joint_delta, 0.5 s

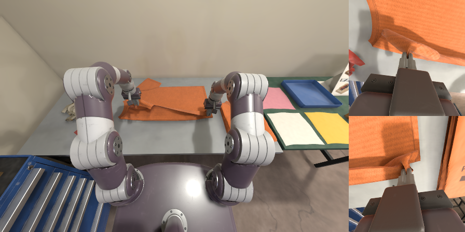R joints 6 26 28 83 0 43 -7, 489 -234 872, 0 0 -100, 2 -100 0, 4. L joints 7 23 18 87 2 43 -7, 520 242 944, 15 0 -99, 2 -100 0, 4. Torso joints 639. Base. Head 0 54. Camera 16 0 1505, 58 0 -81, 0 -100 0

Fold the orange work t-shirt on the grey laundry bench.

R495562488445499504504497 L497626491390505471499496
